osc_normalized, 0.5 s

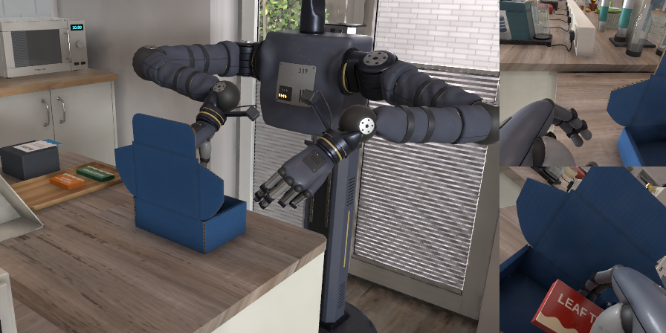R 569 36 973, 21 1 -98, 98 5 21, 53, tips 15 12 124, 24 79 125, 7 80 125, -10 42 56, -22 42 51. L 579 265 1002, 14 -63 -77, -98 -22 0, 26, tips 15 -26 124, 23 -68 125, 6 -67 125, -10 -40 66, -22 -39 59. Base. Camera 1328 833 1379, -73 -60 -32, -64 77 2

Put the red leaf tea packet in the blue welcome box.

[0.080, 0.124, -0.444, -0.014, 0.306, -0.015, 0.21, 0.000, 0.000, 0.000, 0.000, 0.000, 0.000, 0.000, 0.000, 0.000, 0.000, 0.000, 0.000, 0.000, 0.000, 0.000, 0.000, 0.000, 0.000, 0.000, 0.000, 0.000, 0.46, 0.000, 0.000, 0.000, 0.000, 0.000, 0.000, 0.000, 0.000, 0.000, 0.000, 0.000, 0.000, 0.000, 0.000, 0.000, 0.000, 0.000, 0.000]
